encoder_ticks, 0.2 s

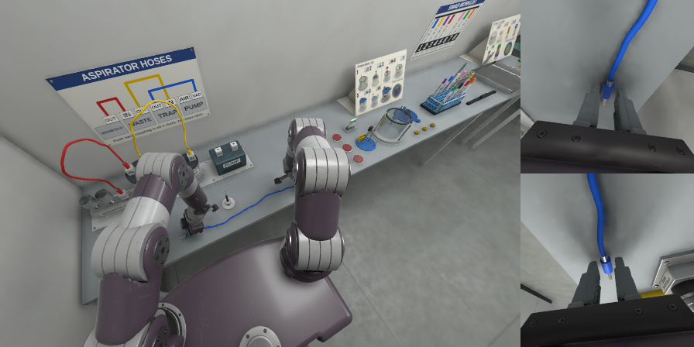R joints 28 42 56 70 -95 20 155, 384 -448 26, 5 -41 -91, 100 0 5, 25. L joints -28 60 19 97 122 -26 -3, 385 107 28, 4 40 -91, -100 0 -5, 25. Torso joints 850. Base. Camera 8 -34 864, 50 -25 -83, -45 -89 0
2368,2520,2685,2839,971,2276,3814,25,1724,2727,2263,3148,3432,1753,2011,25,850,0,0,2048

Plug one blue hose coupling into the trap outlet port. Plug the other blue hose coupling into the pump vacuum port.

2368,2537,2697,2812,959,2275,3825,25,1724,2743,2271,3131,3415,1758,2028,25,850,0,0,2048
